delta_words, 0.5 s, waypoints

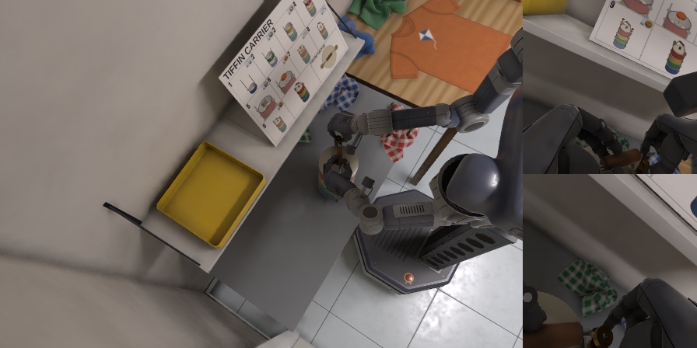R 103 1226 568, 0 100 0, -80 0 61, 8, tips 12 30 124, 16 61 125, 6 45 63, -11 43 56, -22 41 51. L 99 1181 463, 21 47 86, 97 0 -24, 10, tips 15 -35 124, 24 -60 125, 5 -59 125, -10 -43 56, -22 -42 51. Base. Camera 1484, -12 93 34, 99 13 0

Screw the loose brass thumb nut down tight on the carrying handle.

R left 1 near 2 cw 9 close 8t509516495i502485495m500500500r500499500l501500500 L right 0 cw 1 close 10t500482494i498507498m500512494r500500500l501501501 B500500500
